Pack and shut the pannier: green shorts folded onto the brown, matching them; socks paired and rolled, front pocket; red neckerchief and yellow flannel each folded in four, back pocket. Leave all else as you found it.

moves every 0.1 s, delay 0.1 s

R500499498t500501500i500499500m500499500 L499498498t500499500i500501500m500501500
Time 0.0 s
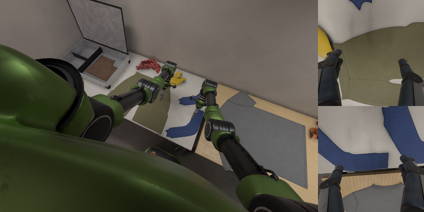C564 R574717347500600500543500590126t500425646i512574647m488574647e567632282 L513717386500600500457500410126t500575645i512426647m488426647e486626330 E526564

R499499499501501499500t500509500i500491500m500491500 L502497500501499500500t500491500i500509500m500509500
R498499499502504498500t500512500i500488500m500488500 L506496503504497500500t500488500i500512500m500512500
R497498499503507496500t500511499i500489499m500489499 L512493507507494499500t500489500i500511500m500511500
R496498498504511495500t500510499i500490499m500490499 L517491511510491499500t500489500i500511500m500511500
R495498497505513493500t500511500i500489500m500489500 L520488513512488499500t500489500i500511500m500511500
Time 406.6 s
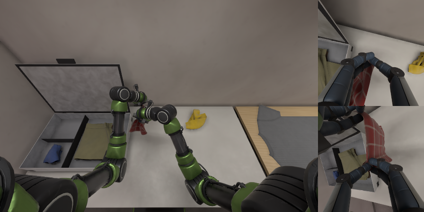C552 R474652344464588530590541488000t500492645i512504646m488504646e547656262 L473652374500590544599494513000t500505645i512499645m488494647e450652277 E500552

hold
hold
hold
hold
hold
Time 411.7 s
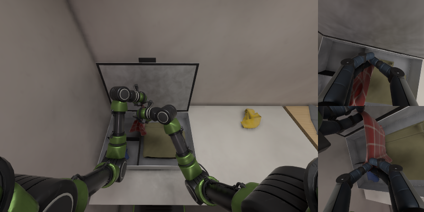C552 R473652343464588530590541488000t500492645i512504646m488504646e547656262 L473652374500590544599494513000t500505645i512499645m488494647e450652277 E500552

hold
hold
hold
hold
hold
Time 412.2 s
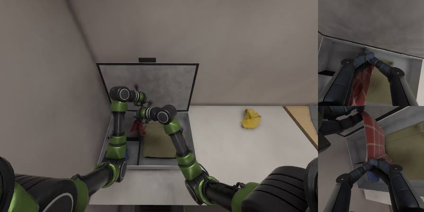C552 R473652343464588530590541488000t500492645i512504646m488504646e547656262 L473652374500590544599494513000t500505645i512499645m488494647e450652277 E500552

hold
hold
hold
hold
hold
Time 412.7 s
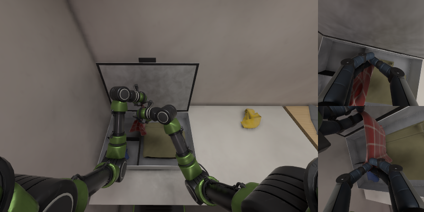C552 R473652343464588530590541488000t500492645i512504646m488504646e547656262 L473652374500590544599494513000t500505645i512499645m488494647e450652277 E500552

hold
R500504502499500501500 L500504502
R500509505 L500509505
R498515509497499503500 L498515509500499500500
R497520512497498503500 L497520512500498500500
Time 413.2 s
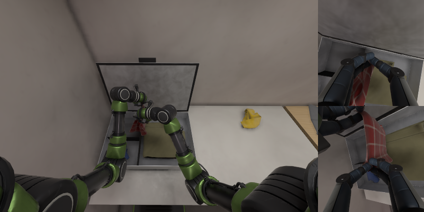C552 R473654345463588529590542488000t500492645i512504646m488504646e547656262 L473654376500590544599494513000t500505645i512499645m488494647e450652277 E500552

R495524513496498504500 L495524513
R494526512495498504500 L494526512500498500500
R491526508495499504500 L492526508
R490526505496499504500 L489526505501498501500
R486526503497499504500 L486526503
